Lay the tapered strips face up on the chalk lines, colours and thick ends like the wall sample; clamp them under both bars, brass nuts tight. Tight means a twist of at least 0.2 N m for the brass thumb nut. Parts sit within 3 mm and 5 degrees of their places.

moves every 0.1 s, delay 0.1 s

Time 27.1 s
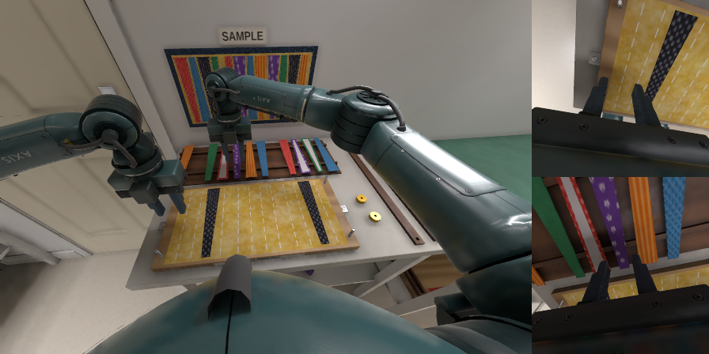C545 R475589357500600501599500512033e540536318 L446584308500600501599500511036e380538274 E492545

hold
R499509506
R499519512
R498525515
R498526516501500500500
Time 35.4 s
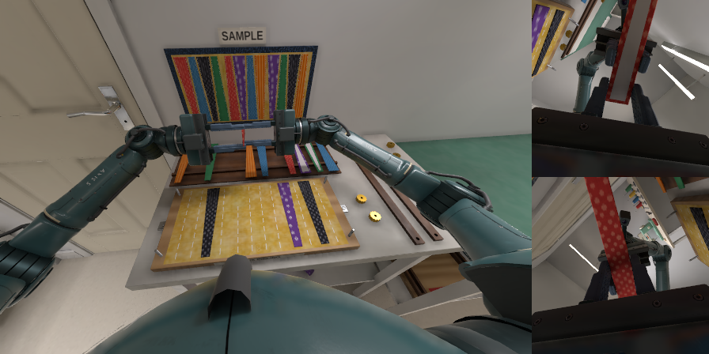C545 R484560348400500490504591458030e592572301 L487556340599500511496409542034e394578274 E492545

hold
hold
R500500501
hold
R501500500 L499500499
R507500501 L494500499
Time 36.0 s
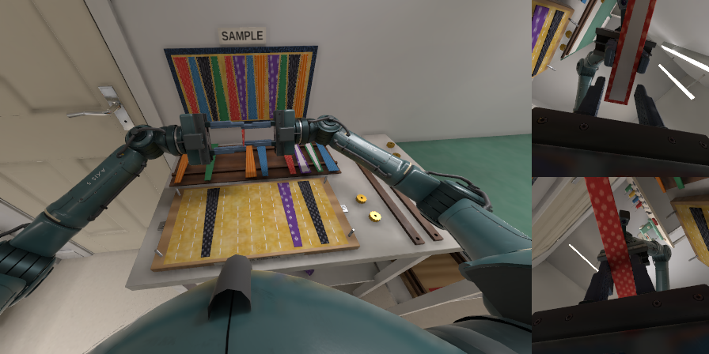C545 R484560348401500490505591458030e592572301 L487555340599500511496409542044e394578274 E492545

R513501501500500499500 L487501499500500501500
R516505496502500494500 L479506500501500506500
R514510487505499486500 L474512503503500515490
R501520470511497470500 L474524509505502531500
R490531455517495456500 L474536515507504546500
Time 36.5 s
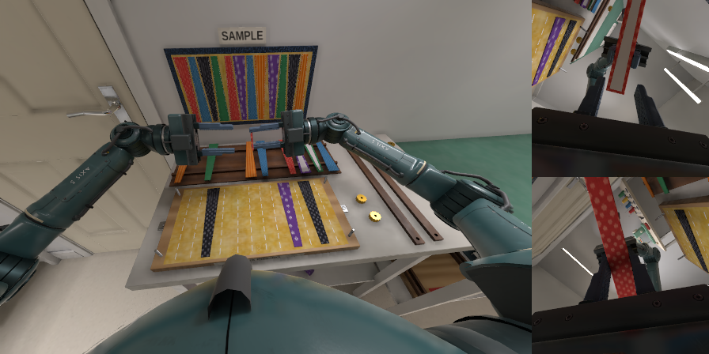C545 R490564344402517489519591463030e600563300 L478559341598516510511409539037e388569274 E492545

R487536448520493449500 L470541519507507554500
R489537447519490447500 L467541520506509556500
R491534451516489448500 L467537519504511554500
R493529454513489450500e420448531 L467534518502512552500e532460532
R495522461510490457500 L472527515500511544500e534470527
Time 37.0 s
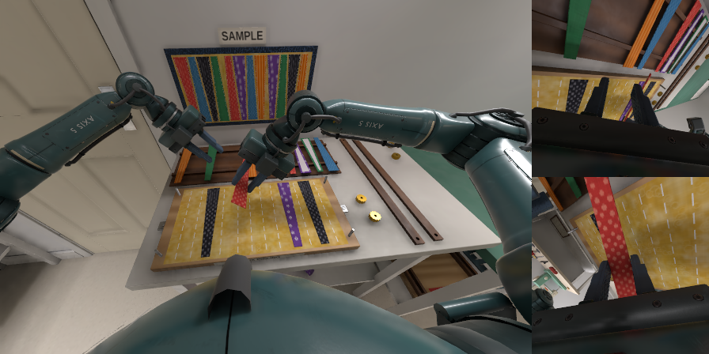C545 R484581319450586494587550496030e586539313 L463578350551586505583450524034e394549287 E492545

R497515470506491468500 L478519511499509534500
R498509481503494481500 L488512506499506521500
R499504492501498492500
hold
L501501500500500500500
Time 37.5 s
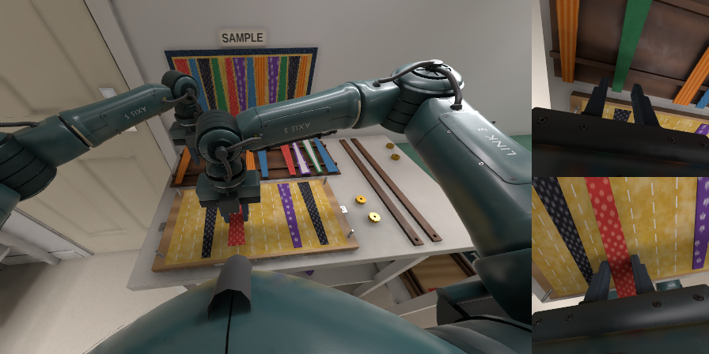C545 R482589305500600501599500511030e556526319 L453588355500600501599500511034e406541296 E492545

hold
hold
R500507500 L500509505
R500514500 L499519511
R499521500499500501500 L499526516
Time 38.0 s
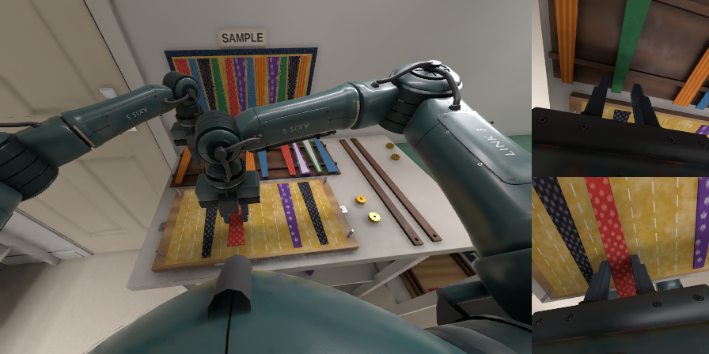C545 R482590305500600501599500511030e556527319 L453590356500600501599500511034e407542297 E492545

R499523499 L499526517
R500517500 L499518511
R500508500500500500510 L500507504500500500488
R500502500500500500506 L500501501
hold
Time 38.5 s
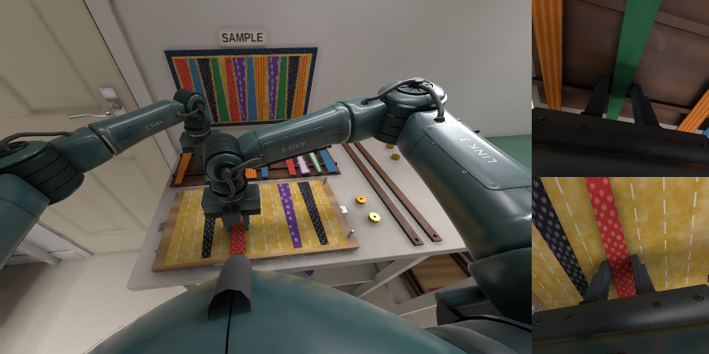C545 R482599305499600500599501511030e556532319 L452600363500600501599500511029e412546299 E492545

hold
R500499500
R500494500 L500500500500500500496
R501488501 L500499500
R508480507 L500494500
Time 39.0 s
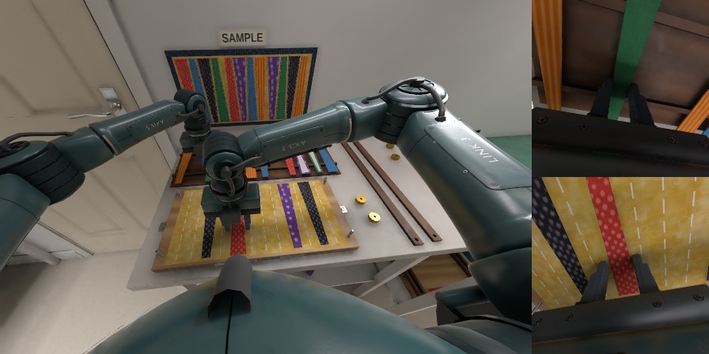C545 R482598305499600500599501511036e556532319 L452600363500600501599500511024e412546299 E492545

R517475514500500500493 L501487499500498500500
R531481526 L503477494500486500500
R543491536 L506472487500471500500
R549497540 L509479481499457500500
R549500540 L510490477499449500500
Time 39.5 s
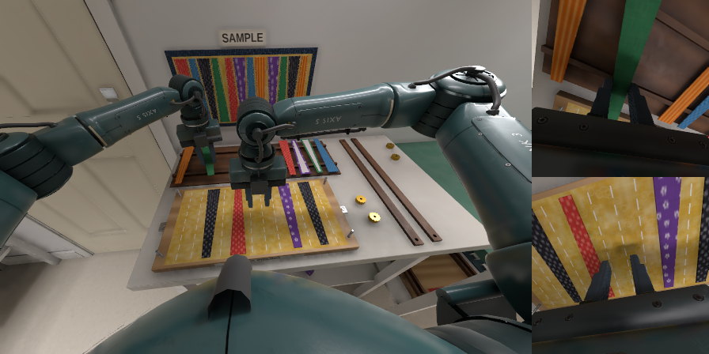C545 R497589318499600500599501511029e571528317 L454590359500600501592500540024e410542298 E492545

R548501541501500499500 L511497475499445499500
R547500540 L511499475500444499500
R548500540 L511500475500443500500
R547500539 L511500475499445500500
R547500539e520500488 L512500475499443499500
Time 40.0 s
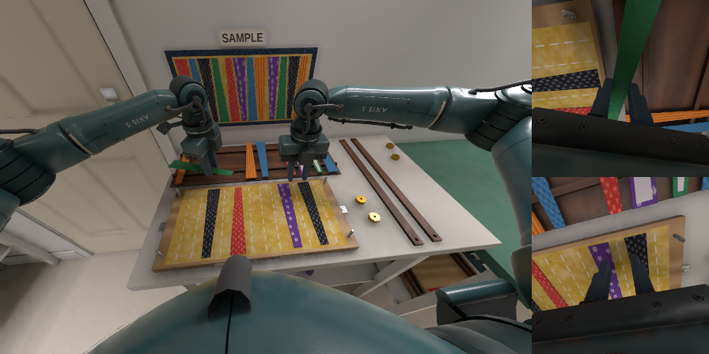C545 R524589340500600501599500511029e592530310 L460588345500600501513499599024e405543295 E492545

R546500538e517500489 L511500474499442499500
R538500532e512501492 L511500474499442500500
R526500522 L512500474499441500500
R513500511 L512500474499441500500
R504500504 L511500474500442500500
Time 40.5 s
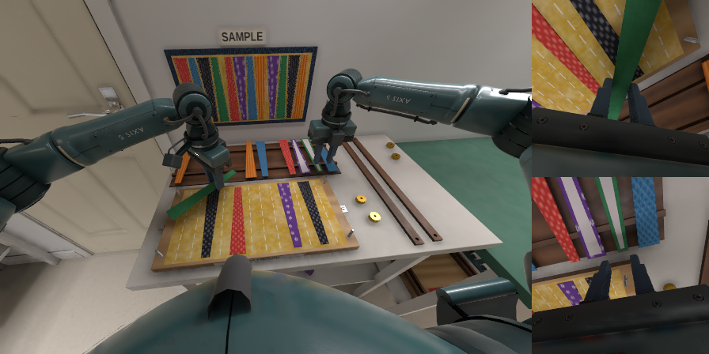C545 R544589356500600500599500511029e600530305 L466588331500600501418500558024e402545294 E492545

L510500477500449500500e500500500
L508500483499460500500
L505500490499475500500
L502500496500489500500
hold
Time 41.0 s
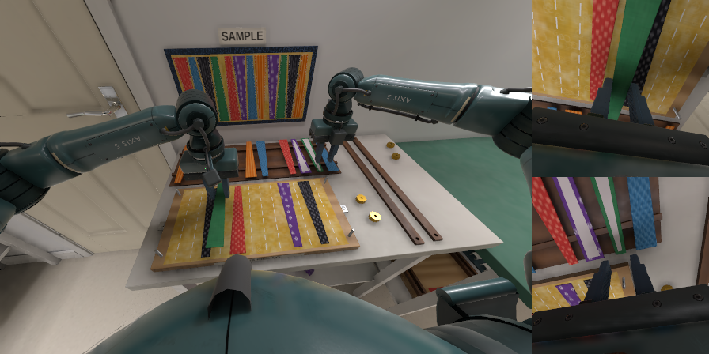C545 R544588356500600501599500511029e600530305 L470587322500600501401500488024e402546294 E492545

L500500500
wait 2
R500509504500499500500 L500507500
R500520508 L500514500500501500500
R499527511 L500520501
R499527512 L500522501500501500500
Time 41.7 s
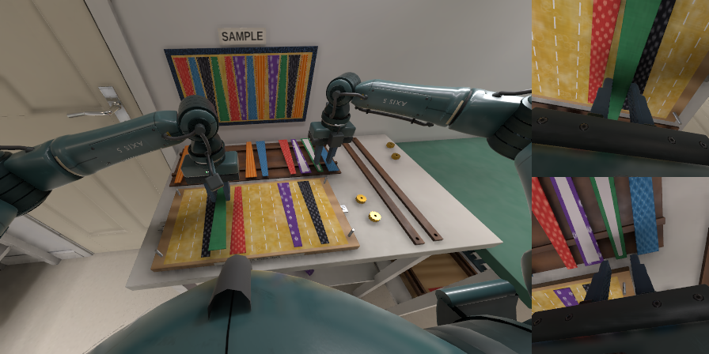C545 R544593358500600501599500512029e599532306 L470590322500600501401500489024e402547293 E492545

R499519508 L500516501
R500508503500500500489 L500507500500500500510
L500502500500500500505
hold
L500500500
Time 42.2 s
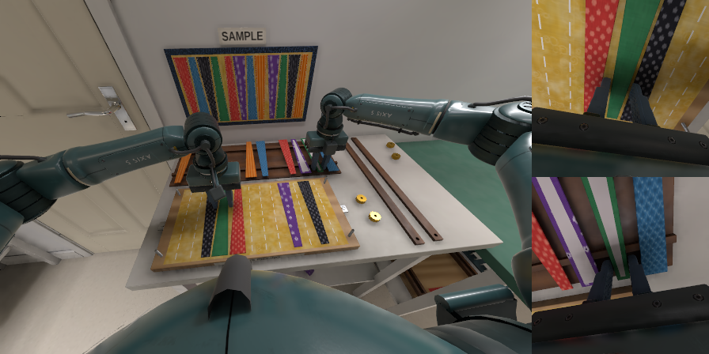C545 R544601361500600500599500512021e596536308 L470597322500600501401500490033e402550293 E492545

R500500501500500500496 L500499500
L500495500
R500499500 L500489501500502499500
R500493500 L502478504501513493500
R499485499500500502500 L504469509504526485505
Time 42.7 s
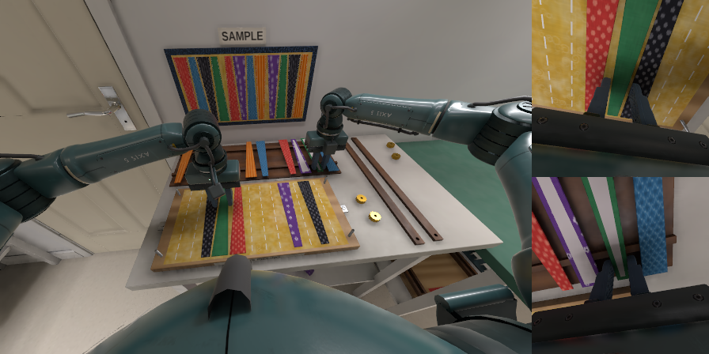C545 R544600361500600500599500512021e596535308 L471594322501600500400501493029e401549292 E492545

R489472496499502508500 L506471513509537479500
R477462491498505516500 L508478516513544475500
R459461485495508529500e513497491 L508483517519546474500
R444464480492511540500 L508484517524545474500
R438466477489511545500 L507484517528542476500
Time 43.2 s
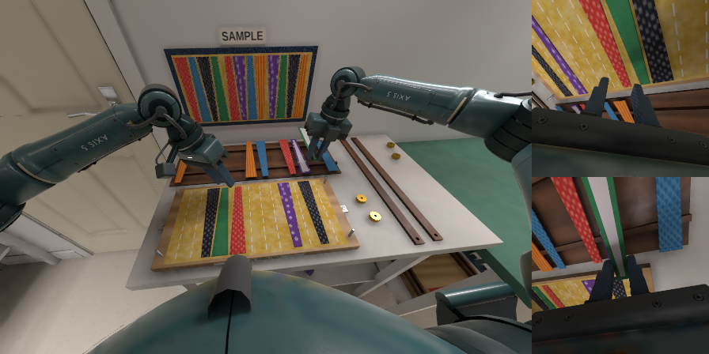C545 R530583357468595497595532503021e602534304 L474580330545589506431531566034e391554284 E492545

R438467476486510547500 L507483517532539476500
R439466476484509547500 L506483517537535477500
R441464477483508546500 L505482516540531477500
R447466479484506543500 L505482516543527477500e509534489
R454470481485504539500 L505482516546524478500e516536492
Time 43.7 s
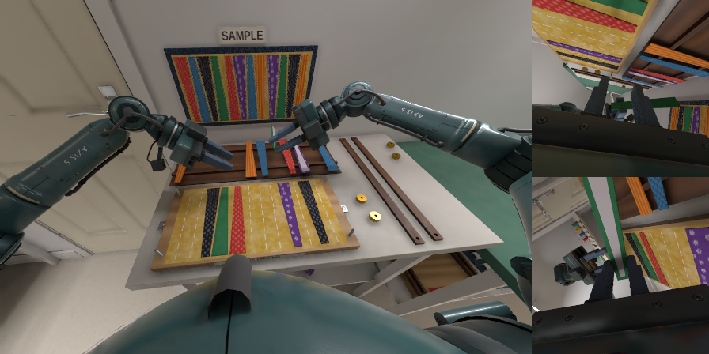C545 R498564344407536490538588472021e605552300 L477571339583554510497487599034e390569277 E492545

R468478487488502529500 L504482516548519478500
R483489494493501516500 L503481516549514478500
R493496498 L502483514545509480500
L502486511536504485500
R500500500500500501500 L501491507524501490500
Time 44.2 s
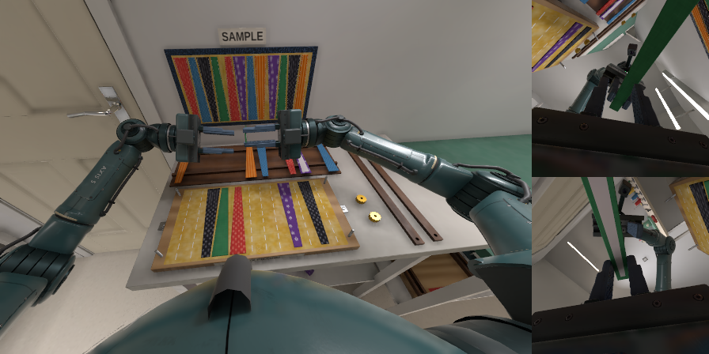C545 R486556339401501490505591459021e600563299 L479563347599511510503420561034e401583275 E492545

hold
hold
hold
L507500500501500501500
L513500502
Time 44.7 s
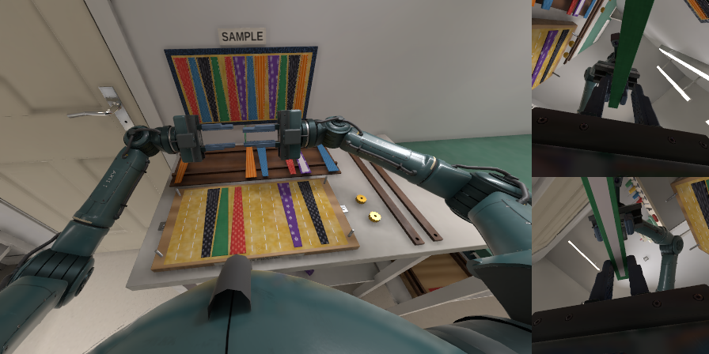C545 R486556339401500490504591459021e600564299 L479560348599500511496410543034e405587275 E492545

L518499502501500500500
L518499502501500500500
L512500501
L505500501500500500487
L501500501500500500500
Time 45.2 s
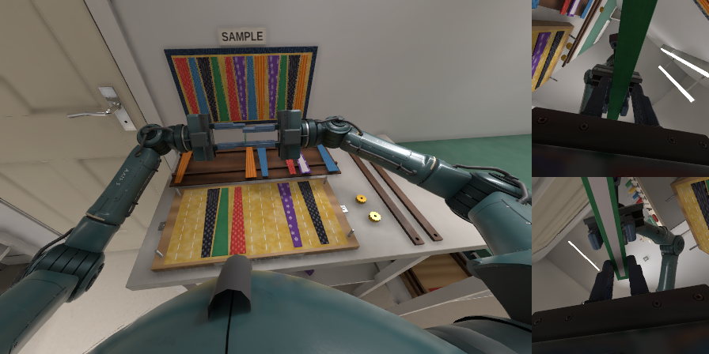C545 R486556339401500490504591459021e600564299 L487560349599501510496409541034e409587278 E492545

hold
R500501499
hold
L500499500500500500496
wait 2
R499501499500500499510
hold
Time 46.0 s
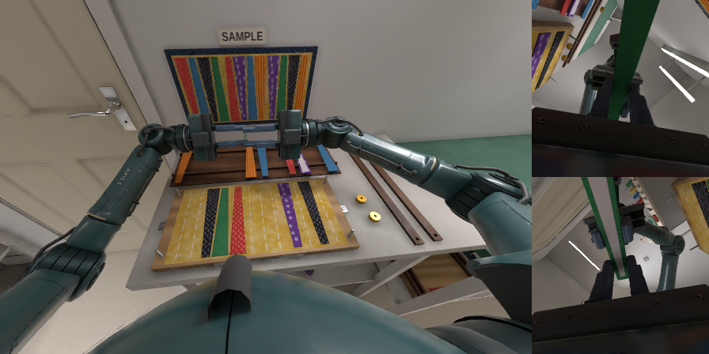C545 R486556339400499490504591459021e600564299 L488560349599501510497409541024e409587278 E492545

R500500500
L500501500
hold
hold
R501500500 L499499500
R506500501 L494493499
